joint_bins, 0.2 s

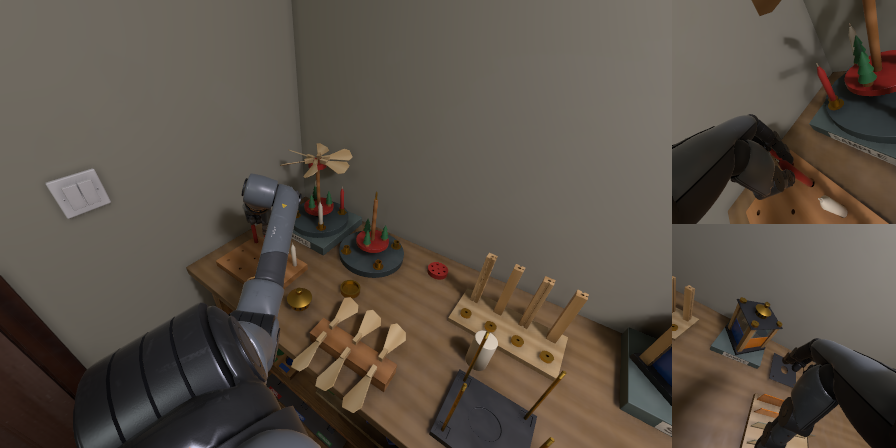R joints 64 93 -49 109 -98 67 -142, 549 -256 1149, 0 0 -100, 100 0 0, 96, tips 17 -13 122, 29 106 123, 6 107 125, -18 107 121. L joints 13 31 50 75 -10 -74 33, 356 787 926, 2 3 -100, -13 -99 -3, 0, tips 16 -36 123, 25 -59 124, 6 -44 70, -13 -40 62. Torso joints 701. Base. Head 54 36. Camera 102 71 1472, 48 65 -59, 81 -59 0

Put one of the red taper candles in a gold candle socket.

128 128 128 128 128 128 128 255 128 128 128 128 128 128 128 128 128 128 128 128 133 132 127 139 129 111 123 0 128 128 128 128 128 128 128 128 127 128 128 127 128 128 128 128 128 128
